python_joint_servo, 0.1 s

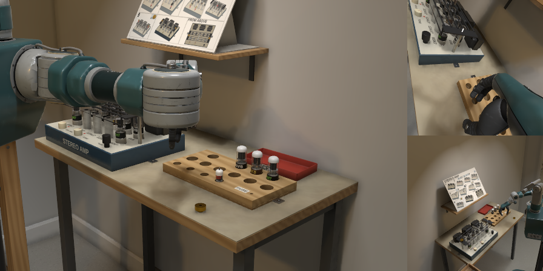R joints 82 114 -87 140 90 -48 8, 323 -299 933, -4 9 -100, 94 33 0, 42, tips 15 18 124, 24 75 125, 7 75 125, -10 40 66, -22 39 59. Torso joints 637. Base. Camera -825 -877 1361, 87 38 -31, 40 -92 1
arm.servo_j([1.440, 1.990, -1.514, 2.445, 1.563, -0.843, 0.145])
arm.gripper.move(0.042)
arm.move_thumb(0.015, 0.018, 0.124)
arm.move_index(0.024, 0.075, 0.125)
arm.move_middle(0.007, 0.075, 0.125)
arm.move_ring(-0.010, 0.040, 0.066)
arm.move_little(-0.022, 0.039, 0.059)
torso.move(0.637)
base.move(0.000, 0.000, 0.000)

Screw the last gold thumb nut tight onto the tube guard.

arm.servo_j([1.445, 2.142, -1.599, 2.402, 1.692, -0.809, -0.179])
arm.gripper.move(0.041)
arm.move_middle(0.007, 0.076, 0.126)
arm.move_ring(-0.010, 0.041, 0.065)
arm.move_little(-0.022, 0.040, 0.059)
torso.move(0.635)
